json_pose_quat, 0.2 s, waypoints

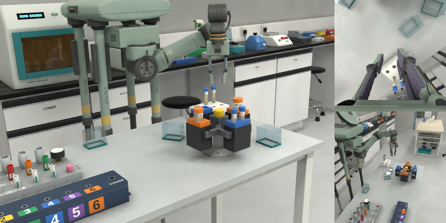R 589 121 994, 1 0 -100, -68 -73 -1, 31. Base. Camera 1645 -842 1302, -79 54 -29, 57 82 -4
{"arm": {"position": [0.589, 0.121, 0.994], "rotation": [0.002, -0.931, 0.365, -0.004], "gripper": 0.031}, "base": [0.000, 0.000, 0.000]}

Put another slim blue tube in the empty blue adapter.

{"arm": {"position": [0.535, 0.145, 0.982], "rotation": [-0.002, -0.886, 0.464, 0.001]}}
